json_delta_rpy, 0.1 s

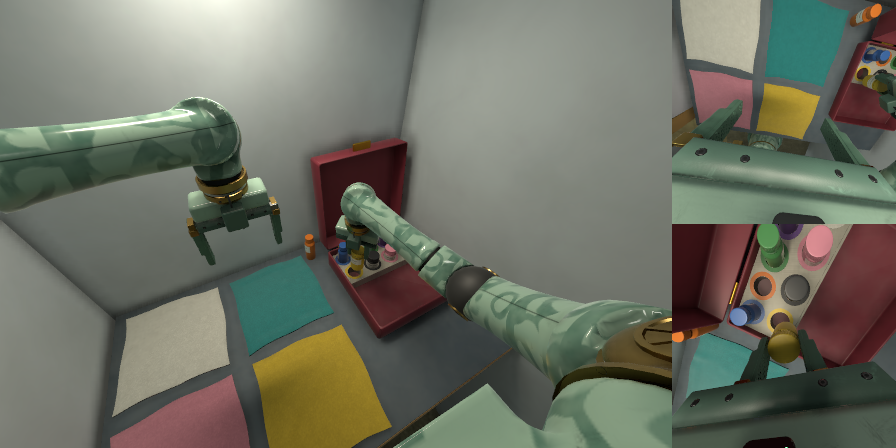R 536 -311 143, 11 -12 -99, -75 -66 -1, 39. L 474 -27 355, 0 0 -100, 0 -100 0, 110. Camera 110 -36 697, 68 -32 -66, -43 -90 0

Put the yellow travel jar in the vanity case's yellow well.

{"right": {"position": {"x": 4.2, "y": 0.2, "z": -6.2}, "rotation": {"roll": -0.1, "pitch": 0.1, "yaw": 0.0}, "grip": 0.31}}
